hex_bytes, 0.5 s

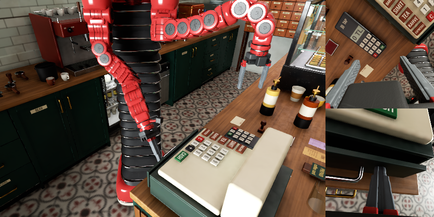R -5 643 617, 40 72 -57, -63 -23 -74, 0. L 369 370 773, 0 100 0, -100 0 -8, 80. Camera 1642, 0 53 85, 100 -1 0

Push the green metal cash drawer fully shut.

8547FB84A800800800FFF7F980E7FA800800801000
